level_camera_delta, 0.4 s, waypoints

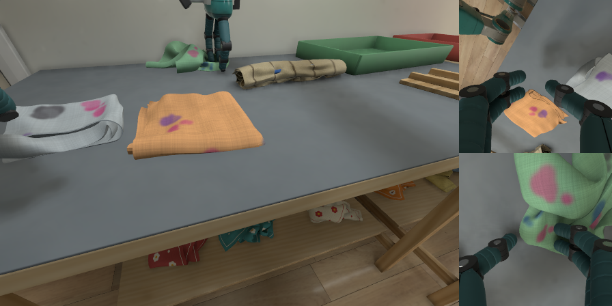R -27 107 514, -3 100 8, -33 -9 94, 45, tips 0 -32 145, 12 30 146, -12 31 146. L -162 46 110, 28 96 -2, -74 23 63, 24, tips 0 21 146, 12 -20 147, -12 -20 146. Base. Head -15 38. Camera 130, 0 62 79, 100 0 0

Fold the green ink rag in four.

R500506500498500499499t500502499i500498499m500498500 L500500500500500500501t500501500i500499500m500500500
